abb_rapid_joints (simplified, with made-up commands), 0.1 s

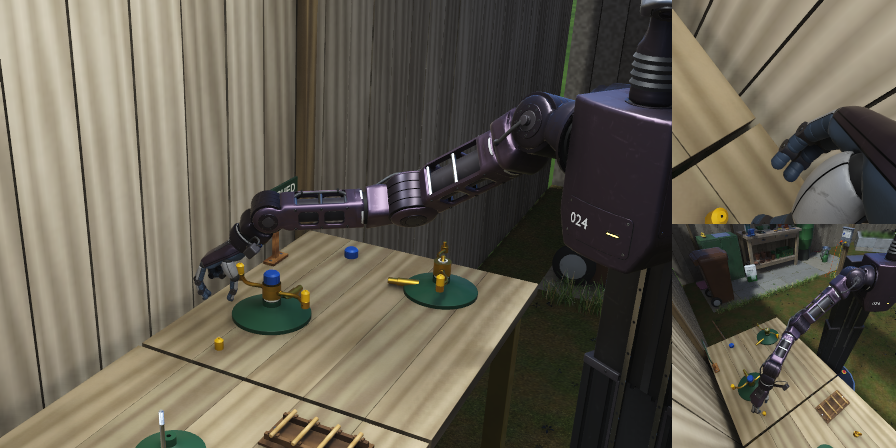R joints 16 49 5 58 32 -52 20, 457 -588 121, 0 0 -100, 74 -68 0, 34, tips 12 16 104, 20 63 105, 5 62 105, -8 34 55, -18 32 50. Torso joints 848. Base. Camera 989 721 849, -48 -79 -38, -86 51 3
MoveAbsJ [16.1,48.7,5.2,58.1,31.8,-52.1,20.3], v10, fine, tool0;
g_MoveTo 34.5;
Set_thumb [12.0,15.8,104.2];
Set_index [19.8,63.3,104.7];
Set_middle [5.2,62.5,105.1];
Set_ring [-8.0,33.5,54.9];
Set_little [-18.1,32.4,49.8];
Set_torso [848.0];
Set_base [0.0,0.0,0.0];

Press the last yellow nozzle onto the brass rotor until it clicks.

MoveAbsJ [15.9,48.9,5.3,58.4,32.0,-52.3,20.4], v80, fine, tool0;
g_MoveTo 34.6;
Set_thumb [12.1,15.9,104.2];
Set_middle [5.2,62.6,105.1];
Set_ring [-8.0,33.5,55.0];
Set_little [-17.9,32.5,49.3];
Set_torso [832.6];
